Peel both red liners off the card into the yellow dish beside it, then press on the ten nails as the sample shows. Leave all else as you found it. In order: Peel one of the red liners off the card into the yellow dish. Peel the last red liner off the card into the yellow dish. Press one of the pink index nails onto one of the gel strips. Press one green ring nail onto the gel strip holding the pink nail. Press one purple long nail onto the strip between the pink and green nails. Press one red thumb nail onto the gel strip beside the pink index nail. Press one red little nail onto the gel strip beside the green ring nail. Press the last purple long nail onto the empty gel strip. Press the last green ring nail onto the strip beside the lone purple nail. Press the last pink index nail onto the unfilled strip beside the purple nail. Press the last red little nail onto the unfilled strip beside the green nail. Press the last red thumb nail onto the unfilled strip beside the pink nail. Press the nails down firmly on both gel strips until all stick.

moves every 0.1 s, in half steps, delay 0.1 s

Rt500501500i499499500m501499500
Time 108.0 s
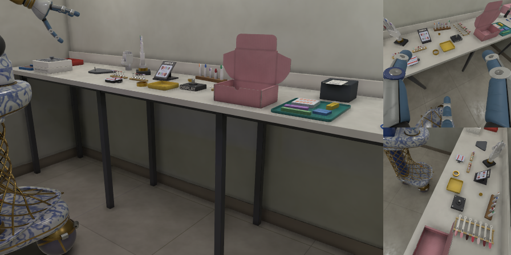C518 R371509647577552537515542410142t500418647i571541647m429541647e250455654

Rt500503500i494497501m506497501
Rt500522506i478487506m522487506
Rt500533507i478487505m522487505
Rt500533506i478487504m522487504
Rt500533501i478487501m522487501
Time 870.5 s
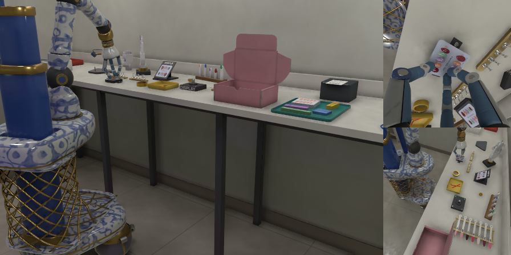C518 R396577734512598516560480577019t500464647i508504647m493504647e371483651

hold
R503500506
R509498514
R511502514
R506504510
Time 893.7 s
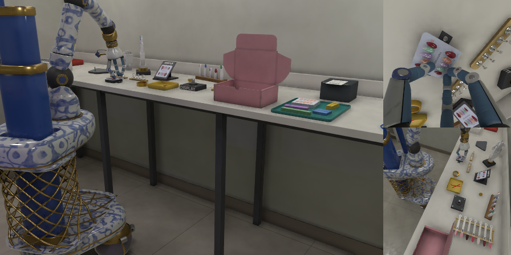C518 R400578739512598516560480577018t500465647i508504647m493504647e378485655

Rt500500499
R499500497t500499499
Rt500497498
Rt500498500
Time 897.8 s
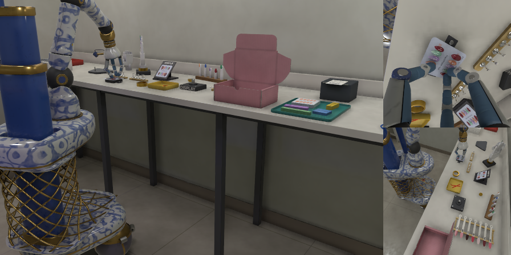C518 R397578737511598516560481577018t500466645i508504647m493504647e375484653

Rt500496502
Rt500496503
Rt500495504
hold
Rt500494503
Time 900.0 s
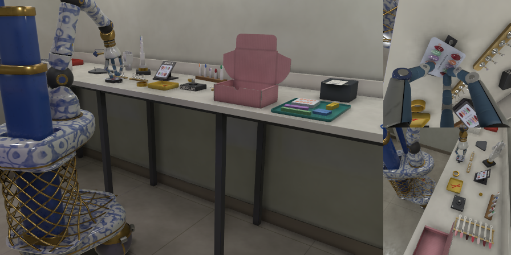C518 R397577737511598516560481577022t500461646i508504647m493504647e374484653

Rt500501499
R502496501t500504501
hold
Rt500503502
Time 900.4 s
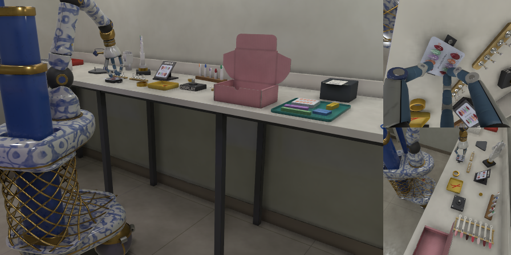C518 R397576737511598516560480577021t500462646i508504647m493504647e374484653

hold
hold
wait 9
R501502503
R503502506
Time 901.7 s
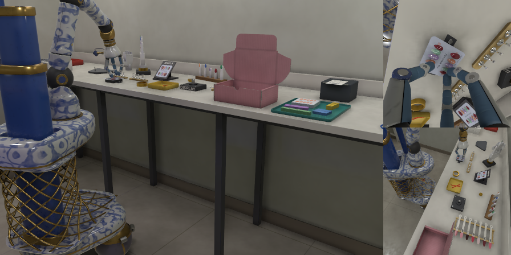C518 R398576737512598516560480577020t500464647i508504647m493504647e374484653

R505504507
R505504507
R503504504
hold
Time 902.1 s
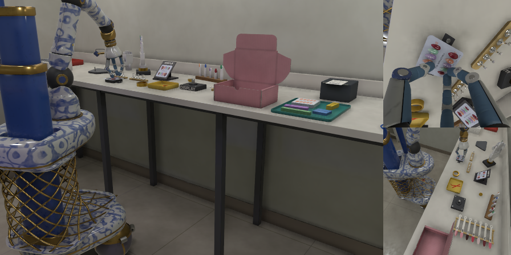C518 R398577738511598516560480577020t500464647i508504647m493504647e376485654

hold
hold
R500502500
hold
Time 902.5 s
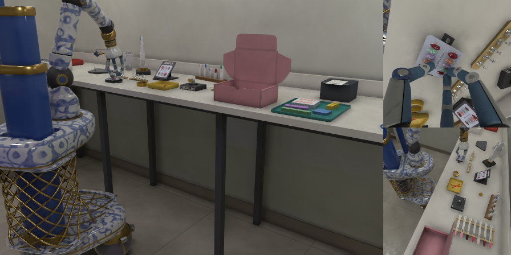C518 R398577738512598516560480577019t500464647i508504647m493504647e376485654

hold
Rt500501500
Rt500501499
Rt500502499
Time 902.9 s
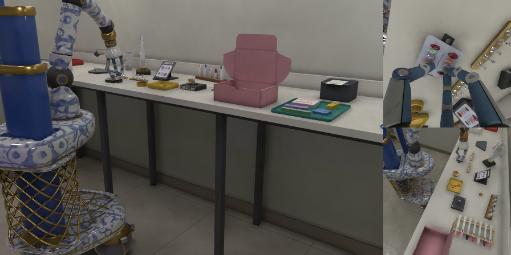C518 R398577738511598516560480577019t500465647i508504647m493504647e376485654

Rt500500499
Rt500499501
R500500500
hold
Rt500499500
hold
R500498500
R500496500
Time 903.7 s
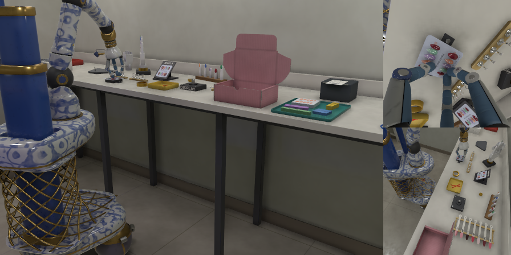C518 R398577738511598516560480577019t500465646i508504647m493504647e376485654

R500494500
hold
R500498500
hold
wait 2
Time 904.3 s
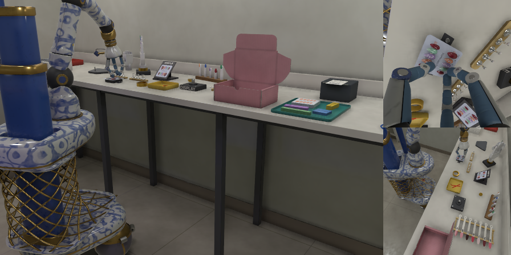C518 R398577738512598516560480577019t500464646i508504647m493504647e376484654

R502502501
hold
R502502501
R502502501
hold
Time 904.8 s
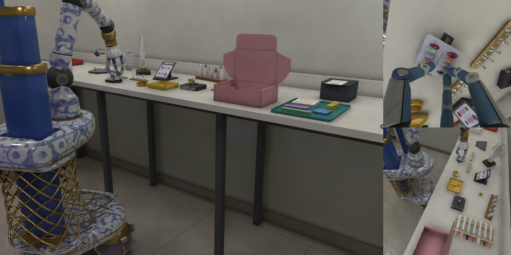C518 R399577739511598516560480577019t500464646i508504647m493504647e376485654

R500502500
hold
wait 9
R500502500
hold
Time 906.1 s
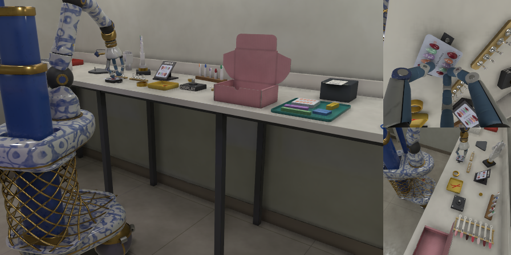C518 R399577739512598516560480577019t500464646i508504647m493504647e376485655

hold
hold
Rt500501500
hold
hold
Rt500499500
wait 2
R500498500
R499496502
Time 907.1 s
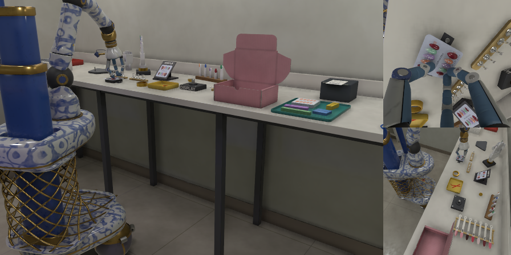C518 R399578739511598516560480577019t500464646i508504647m493504647e376485655

R495492504
R488490510
R475492518
R466498527
